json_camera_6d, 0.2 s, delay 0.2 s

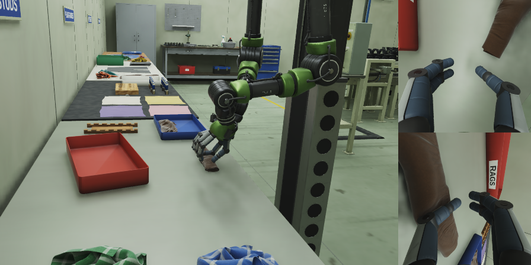R -4 67 1365, -84 55 -2, -50 -79 -36, 14, tips 0 -15 145, 12 16 147, -12 16 147. L 30 83 1194, -44 83 35, 83 23 51, 40, tips 0 29 146, 12 -28 147, -12 -28 147. Base. Camera 1316, 4 -96 -29
{"right": {"position": [-0.004, 0.067, 1.365], "rotation": [0.210, 0.288, -0.934, -0.505, -0.786, -0.356], "gripper": 0.014, "thumb": [0.000, -0.015, 0.145], "index": [0.012, 0.016, 0.147], "middle": [-0.012, 0.016, 0.147]}, "left": {"position": [0.030, 0.083, 1.194], "rotation": [-0.345, -0.516, 0.784, 0.827, 0.228, 0.514], "gripper": 0.040, "thumb": [0.000, 0.029, 0.146], "index": [0.012, -0.028, 0.147], "middle": [-0.012, -0.028, 0.147]}, "base": [0.000, 0.000, 0.000]}

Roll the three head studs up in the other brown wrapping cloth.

{"right": {"position": [0.003, 0.069, 1.367], "rotation": [0.209, 0.289, -0.934, -0.503, -0.788, -0.356], "gripper": 0.018, "thumb": [0.000, -0.020, 0.146], "index": [0.012, 0.016, 0.147], "middle": [-0.012, 0.016, 0.147]}, "left": {"position": [0.030, 0.083, 1.194], "rotation": [-0.346, -0.516, 0.784, 0.827, 0.227, 0.514], "gripper": 0.040, "thumb": [0.000, 0.029, 0.146], "index": [0.012, -0.028, 0.147], "middle": [-0.012, -0.028, 0.147]}, "base": [0.000, 0.000, 0.000]}
